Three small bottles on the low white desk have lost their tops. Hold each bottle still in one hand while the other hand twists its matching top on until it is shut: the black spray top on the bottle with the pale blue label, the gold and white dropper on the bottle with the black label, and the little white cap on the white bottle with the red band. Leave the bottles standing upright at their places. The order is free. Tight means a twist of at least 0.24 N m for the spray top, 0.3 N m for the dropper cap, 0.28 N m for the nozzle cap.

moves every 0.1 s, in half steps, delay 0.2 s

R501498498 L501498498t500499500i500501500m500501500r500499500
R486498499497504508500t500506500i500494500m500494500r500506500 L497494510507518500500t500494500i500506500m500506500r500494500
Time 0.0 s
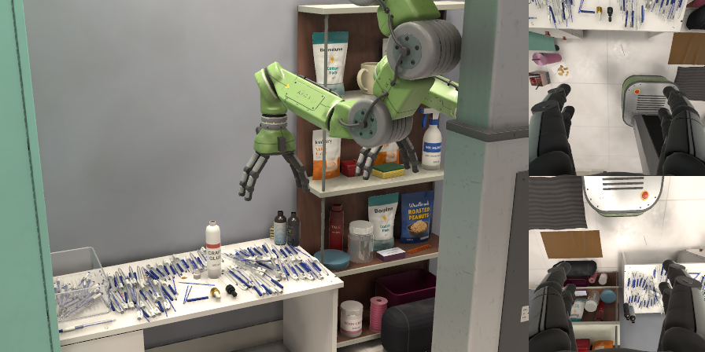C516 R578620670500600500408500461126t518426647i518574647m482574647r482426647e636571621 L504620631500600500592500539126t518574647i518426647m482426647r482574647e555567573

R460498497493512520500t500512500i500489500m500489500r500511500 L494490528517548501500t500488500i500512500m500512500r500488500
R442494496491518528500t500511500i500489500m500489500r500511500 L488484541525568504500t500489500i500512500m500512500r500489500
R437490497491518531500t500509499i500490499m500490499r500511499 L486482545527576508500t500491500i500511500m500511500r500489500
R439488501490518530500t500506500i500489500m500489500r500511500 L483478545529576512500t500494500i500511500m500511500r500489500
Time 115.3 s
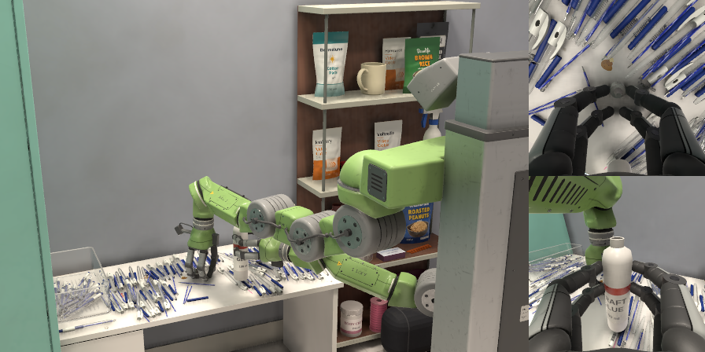C516 R483678691423509563563500578034t519476646i518526646m482525646r482476645e603687628 L452707704494600503543500590021t518520647i518482646m482490647r482511647e503641641

L502396491500530500500t500487496i500518493m500518491r500482491e498466493
R498498499 L502386491500532500500t500498500i500503500m500503499r500497499e495458496
R480500493500496500500 L500380490500536500500t500497501i500503501e493454500
R461502485500492500500 L500382487500538500500t500499502i500499503e491444498
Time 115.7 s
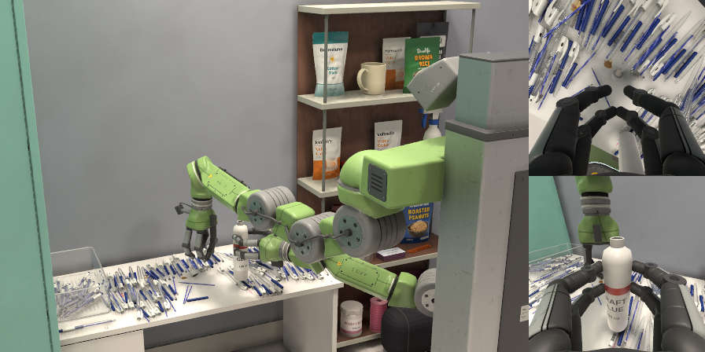C516 R483678691423509563563500578034t519476646i518526646m482525646r482476645e603687628 L452690703494600504557500582008t518513645i518489644m482495647r482506647e503635640

R440506479500490500500e480488503 L501398486498538499500i500503501e492444497
R430506476500490500500e447472507 L502412481498540499500t500495500i500505500
R426510478500492500500 L507438468498540499500t500495500i500505500
R428510482500492500500 L508458453500538500500t500495500i500505500
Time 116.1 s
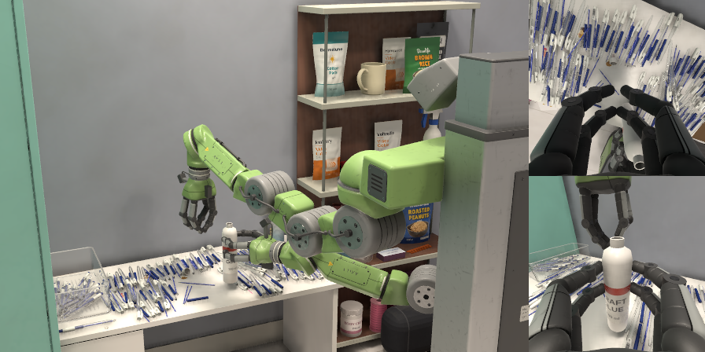C516 R473679688419508559559500581034t519476646i518526646m482525646r482476645e598685629 L451668701495600506577500564006t518512647i518490647m482493647r482507647e502625639

R441512488500492500500 L512478441500538500500t500495500i500504500
R453510492500492500500 L515486438498538499500t500487493i500520489m500522488r500478488
R472510494 L515492444498528499500t500475484i500536475m500538474r500462474
R487508497 L515498454498518499500t500480488i500530481m500531480r500469480
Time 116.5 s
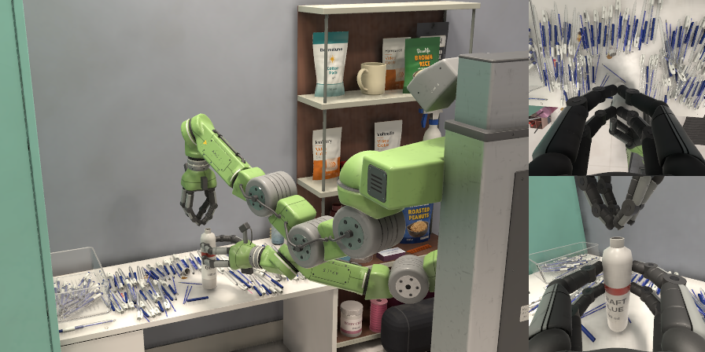C516 R460682685417508555555500584034t519476646i518526646m482525646r482476645e587679630 L453660691496600507591500541000t518506647i518493647m482494647r482506647e503624633

R497508498 L512506461498512499500t500488493i500519489m500521488r500479488
R500506500 L510508467498512499500t500496497i500509495m500511494r500489494
L509506479t500500499i500503498m500504497r500496497
Lt500500499i500502499r500496498
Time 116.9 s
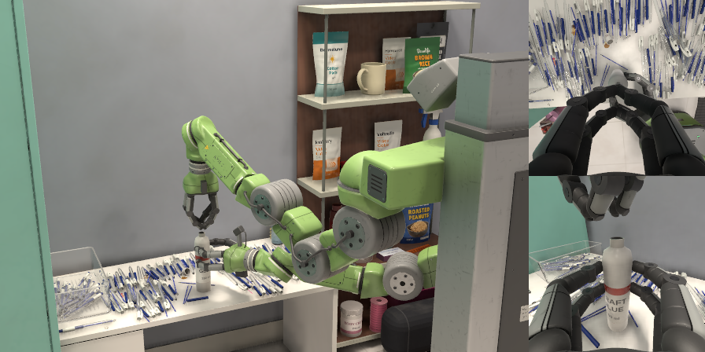C516 R456684685416509553553500585034t519476646i518526646m482525646r482476645e584677631 L455660682497600507596500528000t518505646i518495646m482495647r482505647e506626626

Lm500504498r500496498
hold
hold
hold
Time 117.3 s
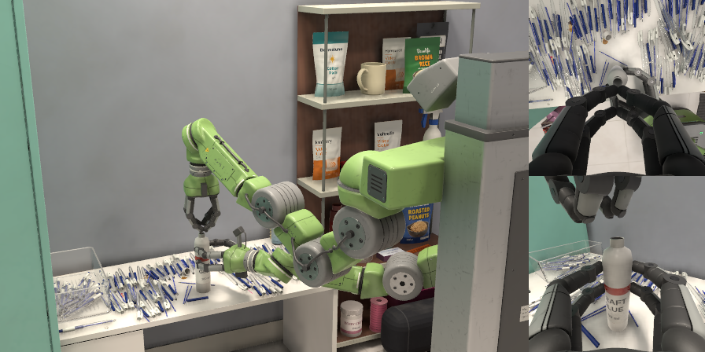C516 R456684685416508553553500585034t519476646i518526646m482525646r482476645e584677631 L456661681498600507597500526000t518508646i518494646m482494646r482506646e506627624

L483494519504490501500t500500499i500501499m500502498r500498498
L464490540510480503500t500508501i500492501m500492500r500508500e470502530
R506490499 L455490552512476504500t500516501i500482501m500482501r500518501e466506534
R513480500e503498500 L460494552512476507500t500517501i500480501m500480501r500520501e471504531
R530472503500502500500e522512497 L463498555512476507500e480500530
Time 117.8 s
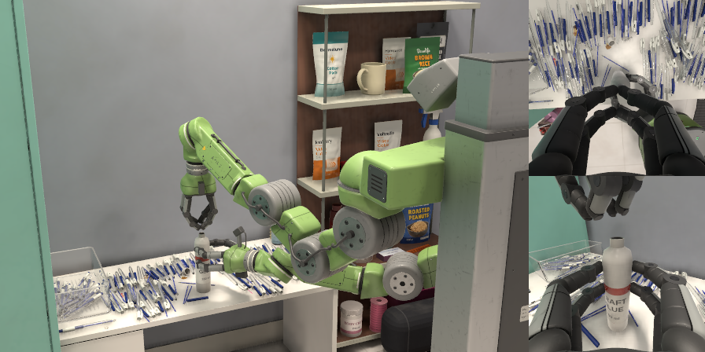C516 R456684685416509553553500585034t519476646i518526646m482525646r482476645e584677631 L452660685497600510595500532001t518510645i518493646m482492646r482508646e503627627

R551478506500506500500 L466508557511476509500i500493500m500494500r500507500
R567478511502508501500 L468518558511474509500t500501500i500498500r500502500
R575478514502508501500 L469526557511474509500
R575478514500508500500 L473532548511476509500t500499500r500499500
